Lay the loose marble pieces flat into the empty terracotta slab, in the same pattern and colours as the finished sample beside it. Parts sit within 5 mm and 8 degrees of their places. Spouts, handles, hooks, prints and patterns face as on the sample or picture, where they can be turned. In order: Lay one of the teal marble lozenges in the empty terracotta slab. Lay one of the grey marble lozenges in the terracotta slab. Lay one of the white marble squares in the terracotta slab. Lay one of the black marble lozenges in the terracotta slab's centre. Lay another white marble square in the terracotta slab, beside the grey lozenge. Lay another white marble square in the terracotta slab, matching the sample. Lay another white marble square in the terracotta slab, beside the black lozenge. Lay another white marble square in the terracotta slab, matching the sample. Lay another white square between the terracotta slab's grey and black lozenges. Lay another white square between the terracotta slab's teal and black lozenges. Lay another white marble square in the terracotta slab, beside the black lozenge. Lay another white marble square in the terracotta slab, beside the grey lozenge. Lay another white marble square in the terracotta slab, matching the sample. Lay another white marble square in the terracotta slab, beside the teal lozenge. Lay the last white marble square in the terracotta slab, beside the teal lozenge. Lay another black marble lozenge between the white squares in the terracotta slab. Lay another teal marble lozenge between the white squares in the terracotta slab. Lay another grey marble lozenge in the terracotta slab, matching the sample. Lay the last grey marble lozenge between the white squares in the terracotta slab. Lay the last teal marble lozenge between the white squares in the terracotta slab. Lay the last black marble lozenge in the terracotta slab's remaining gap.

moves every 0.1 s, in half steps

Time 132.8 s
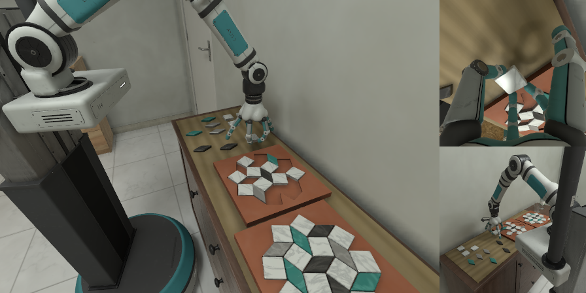C534 R525612424501600498523498403047t500468646i595469642m518526646r482526646l406469643e460471411

R508488379496514499500
R509492375494514498500
R509496375494514500500
R510498378496514500500
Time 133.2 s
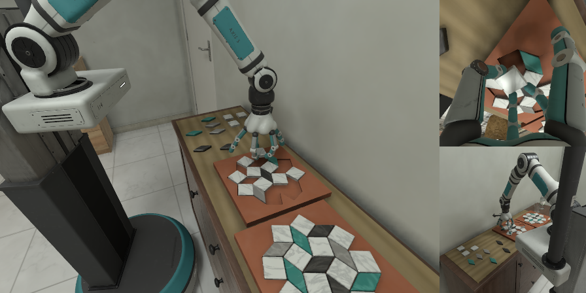C534 R528610396501600494512494401047t500468646i595469642m518526646r482526646l406469643e461470398

R510498378496514499500
R510500380494514498500
R507504385494514500500
R506508400496512500500
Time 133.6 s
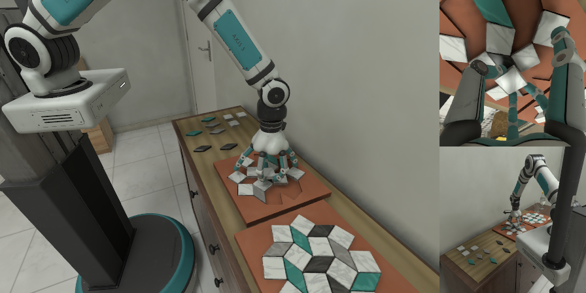C534 R530611370500600491501491400047t500468646i595469642m518526646r482526646l406469643e462473385

R504510416496512500500
R504510439496510499500
R503510463496506499500
R500506483
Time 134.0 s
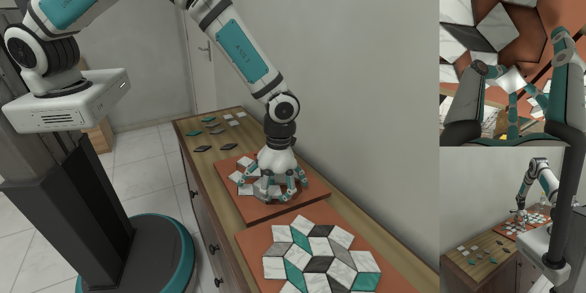C534 R531614355499599489494489401047t500468646i595469642m518526646r482526646l406469643e463477378

hold
R497498501
hold
hold
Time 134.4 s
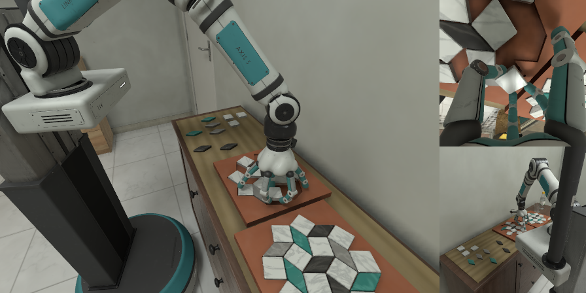C534 R531614355500599488494488401047t500468646i595469642m518526646r482526646l406469643e463477378

hold
hold
R499498502i499500501m499495498r500496499
hold
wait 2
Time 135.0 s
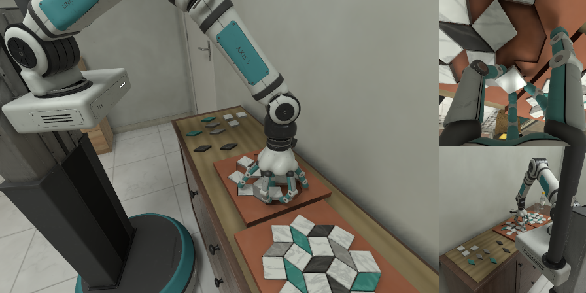C534 R531614355500599488494488401047t500468646i594469643m518525646r481525646l406469643e463478378

R498500499501502503500t500505498i501500499m500496499
R498504499500502504500i502500499r500497499l499500499
R498510499t500504499i502499498l498499498
R498512499i503499498m501497500l497499498
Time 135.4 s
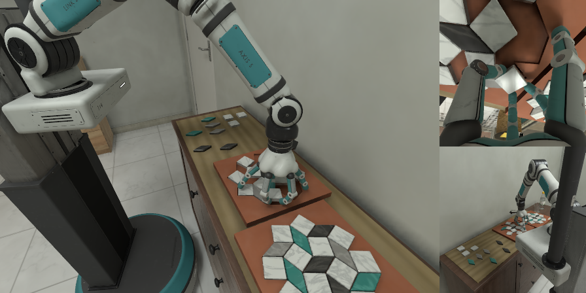C534 R531616355497599489493488401047t500467647i595469642m519525646r481525646l405469642e464479378

R498510499i503499498r500498500l496499498
R498506499i503499498l496499498
R498502499i503499498m500497499
Rl498499499
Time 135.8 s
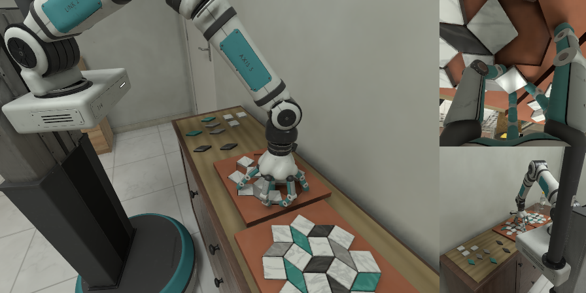C534 R531617355497599489493488401048t500467647i599468640m519525647r482526646l401468640e465481378

Rt500504499
Ri502500499l499499499
R497498501t500503499i501500499m500498499
R497500501t500501500i499500500m500499500r500499500
Rt500500499m500501500r500501500
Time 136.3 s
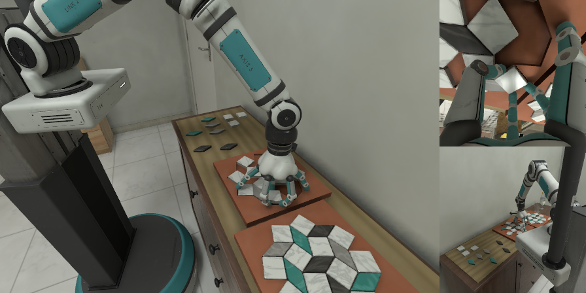C534 R531618355497599489493488401048t500467647i600468639m519525646r482526646l400467639e465481378

Rt500499500m501501500r499501500l500501500
R498496499r499501500
R498486499t500498500i501500500m502502500r498502500l499500500
R497474501t500496500i505498497m503504500r497503500l495498497
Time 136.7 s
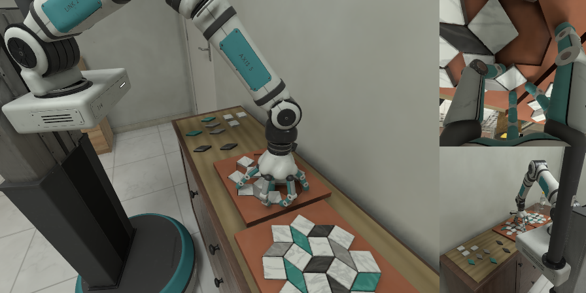C534 R531617355497599489493488401051t500465647i599468639m520526646r481527647l399468639e464480378

R497470507t500497500i509497494r497503500l492497494
R495474518500498500500i509497493l493497494
R492484538503494499500i508498494m500501500
R486494559503492499500i505498495r500501500l496499497
